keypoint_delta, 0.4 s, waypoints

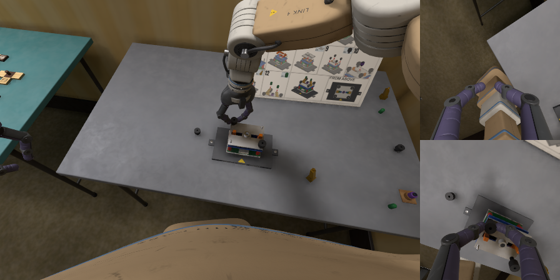R 76 514 369, 0 100 0, 97 0 22, 15, tips 0 -15 145, 0 17 146. L -421 407 180, 0 100 -1, 63 0 78, 16, tips 0 17 146, 0 -16 146. Base. Head -5 60. Camera 624, 0 87 50, 100 0 0

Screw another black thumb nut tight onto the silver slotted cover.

R501499499512500510484500491t500516493i500477490 L500500500503500503497500496t500499500
